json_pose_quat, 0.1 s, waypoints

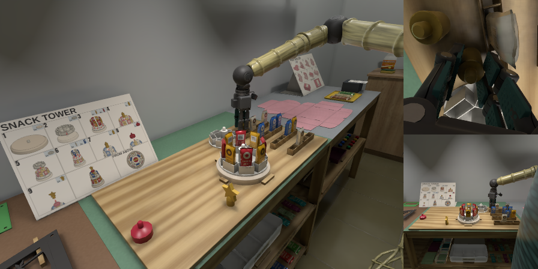R 709 -491 843, 0 0 -100, -38 93 0, 29. Base. Camera 734 480 1246, 16 -89 -42, -99 -15 -5
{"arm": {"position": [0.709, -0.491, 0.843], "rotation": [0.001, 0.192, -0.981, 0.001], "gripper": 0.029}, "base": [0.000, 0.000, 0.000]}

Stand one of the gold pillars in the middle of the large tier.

{"arm": {"position": [0.709, -0.491, 0.882], "rotation": [-0.001, 0.196, -0.981, 0.001], "gripper": 0.016}}
